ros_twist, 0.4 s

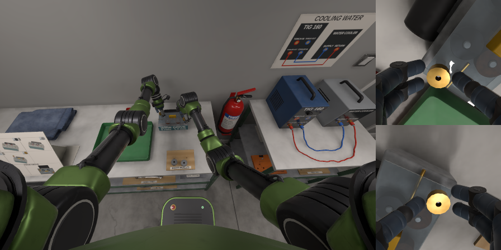R 650 24 960, -7 -5 -100, -81 -57 9, 31, tips 0 -24 146, 12 23 146, -12 24 147. L 696 191 962, 7 5 -100, -84 -54 -9, 31, tips 0 25 145, 12 -23 146, -12 -23 146. Base. Head 0 57. Camera 106 1 1724, 54 0 -84, 0 -100 0

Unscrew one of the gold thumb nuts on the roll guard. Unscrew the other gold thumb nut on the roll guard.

right_twist: {linear: {x: 0.001, y: 0.002, z: 0.001}, angular: {x: 0.00, y: 0.00, z: 0.05}}
right_gripper: {position: 0.020}
right_thumb: {thumb_x: 0.000, thumb_y: 0.015, thumb_z: 0.000}
right_index: {index_x: 0.000, index_y: -0.013, index_z: 0.000}
right_middle: {middle_x: 0.000, middle_y: -0.012, middle_z: 0.000}
left_twist: {linear: {x: -0.001, y: -0.001, z: -0.002}, angular: {x: 0.00, y: 0.00, z: 0.00}}
left_gripper: {position: 0.021}
left_thumb: {thumb_x: 0.000, thumb_y: -0.010, thumb_z: 0.000}
left_index: {index_x: 0.000, index_y: 0.009, index_z: 0.000}
left_middle: {middle_x: 0.000, middle_y: 0.013, middle_z: 0.000}
cmd_vel: {linear: {x: 0.000, y: 0.000}, angular: {z: 0.000}}
head: {pan: 0.00, tilt: 0.00}
